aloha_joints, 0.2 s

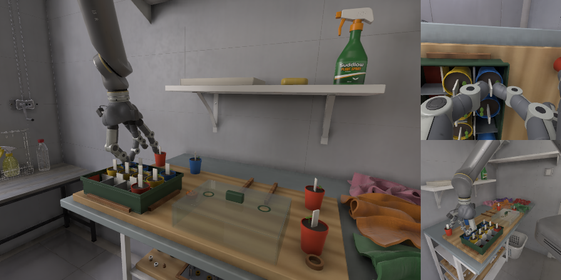R joints -34 31 27 112 -39 42 31, 366 437 106, 10 7 -99, 79 60 12, 3, tips 0 -14 175, 30 104 173, 0 11 178, -30 94 176. Torso joints 752. Base. Camera 326 -269 294, 42 89 -19, 91 -42 3
[-0.595, 0.548, 0.470, 1.949, -0.681, 0.738, 0.538, 0.02, 0.000, -0.014, 0.175, 0.030, 0.104, 0.173, 0.000, 0.011, 0.178, -0.030, 0.094, 0.176, 0.752, 0.000, 0.000, 0.000]

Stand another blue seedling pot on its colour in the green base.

[-0.595, 0.548, 0.471, 1.949, -0.682, 0.739, 0.537, 0.07, 0.000, -0.019, 0.175, 0.030, 0.114, 0.166, 0.000, 0.016, 0.178, -0.030, 0.107, 0.169, 0.752, 0.000, 0.000, 0.000]
